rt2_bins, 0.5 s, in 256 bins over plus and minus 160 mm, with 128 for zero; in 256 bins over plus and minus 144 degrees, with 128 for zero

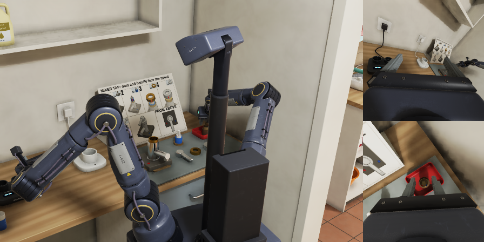R 671 -395 903, 57 -18 -80, -31 -95 0, 42. L 335 447 1091, 93 -36 -7, -31 -86 40, 110. Base. Camera -1034 662 1843, 80 -43 -42, -46 -89 4

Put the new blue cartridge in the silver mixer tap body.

0 122 168 162 129 130 136 158 128 128 128 128 128 128 0 128 128 128
